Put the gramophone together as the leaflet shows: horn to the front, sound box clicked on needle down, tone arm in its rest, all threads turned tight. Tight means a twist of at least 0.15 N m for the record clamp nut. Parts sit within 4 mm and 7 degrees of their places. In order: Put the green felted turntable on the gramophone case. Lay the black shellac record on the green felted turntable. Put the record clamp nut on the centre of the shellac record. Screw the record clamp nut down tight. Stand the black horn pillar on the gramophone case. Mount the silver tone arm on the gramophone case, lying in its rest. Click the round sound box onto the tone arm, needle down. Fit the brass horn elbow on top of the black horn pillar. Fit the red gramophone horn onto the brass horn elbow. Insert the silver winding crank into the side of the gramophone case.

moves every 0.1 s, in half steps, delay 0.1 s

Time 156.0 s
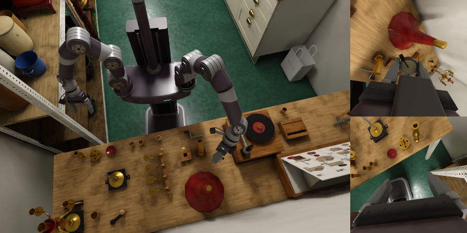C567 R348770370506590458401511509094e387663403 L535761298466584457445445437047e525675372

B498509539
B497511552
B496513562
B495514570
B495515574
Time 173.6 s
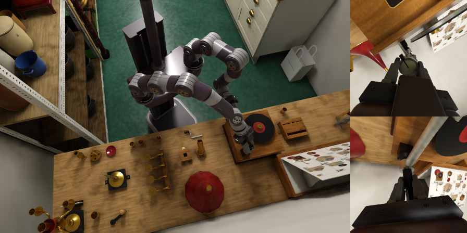C567 R581769310546574450573500568023e498695365 L570779358533514407572433515047e559704404

R498498499 L496500507
L495498509
hold
hold
R498498499500500500529
hold
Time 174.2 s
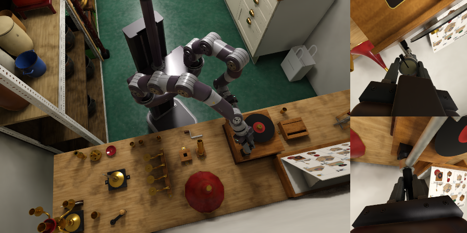C567 R581769310546574451573500568023e498695365 L570779358533514406572433515047e560704404

hold
hold
R494494503
R485480514
R473462524
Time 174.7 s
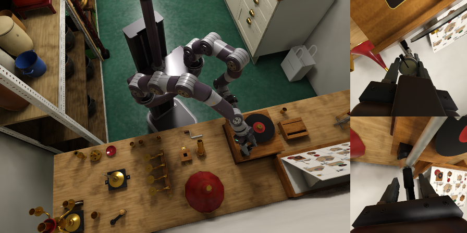C567 R581768310546574451573500568052e497693366 L570779358533514406572433515047e560704404

R458444522501500498500 L496498502
R445440512506498497500 L497498501500500500519
R446456495506496497500
R454474476506496497500 L498498503
R460484468506498497500 L492496523
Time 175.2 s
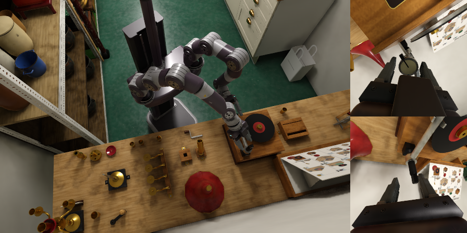C567 R570757313549574454572496570052e487681367 L570779359532513406572433515066e560704404

R461484467505498496500 L482492545501500498500
R459484470501498494500 L468488553505506491500
R459482470499500493500 L459484544507510483500
R460482468498500495500 L458484522509514475500
R459482463497500494500 L461484501511518472500
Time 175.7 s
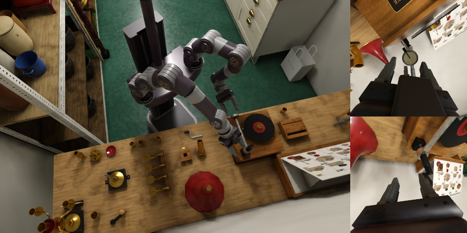C567 R560753304553573456570491570052e479676363 L563776369530515406567427509066e562703410

R445478451492504493500 L461486487514520471500
R430470437486508492500 L462490486514520471500
R421466432482510492500 L462490486512520470500
R420466430481512494500 L463492484512520470500
R420464427481512494500 L464494482514518471500
